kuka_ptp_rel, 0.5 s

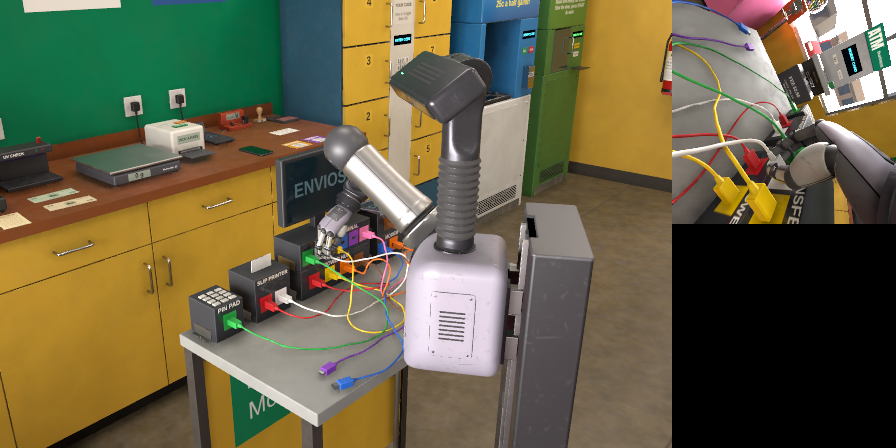R joints 131 11 -67 102 -104 91 12, 364 -418 969, 23 -7 -97, 45 89 4, 10, tips 13 29 104, 20 49 106, 5 53 106, -8 36 47. Torso joints 741. Base. Camera 20 1026 1617, 20 -91 -36, -98 -22 -1

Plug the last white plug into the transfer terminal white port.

PTP_REL {A1 -0.01, A2 0.13, A3 -0.05, A4 -0.29, A5 -0.05, A6 0.10, A7 0.17}
GRIP(16.9)
SET_thumb({thumb_x -3.8, thumb_y -23.2, thumb_z 7.4})
SET_index({index_x 2.0, index_y 11.1, index_z 2.5})
SET_middle({middle_x 0.4, middle_y 13.6, middle_z 4.5})
SET_base({forward -0.3, left 0.2, turn_left -0.01})
